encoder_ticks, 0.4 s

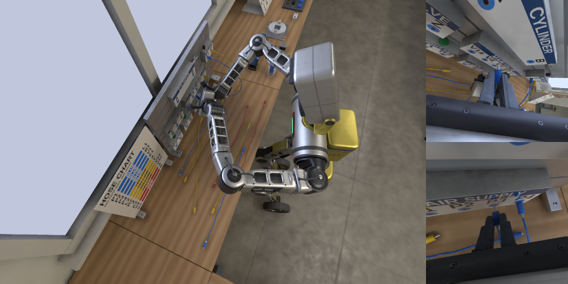R joints 98 43 -123 99 -128 72 -101, 536 -309 79, 44 -42 -79, -24 -91 34, 12. L joints 103 14 -97 89 -106 35 -88, 535 -141 301, 48 -69 -54, -18 -68 71, 11. Torso joints 367. Base. Camera 329 456 1155, 11 -39 -91, -99 -14 -6
3160,2543,647,3174,594,2865,896,12,3224,2202,946,3057,843,2442,1052,11,367,0,0,2048

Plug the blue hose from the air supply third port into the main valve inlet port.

3161,2522,638,3118,615,2834,869,0,3223,2200,946,3052,847,2441,1046,0,367,0,0,2048
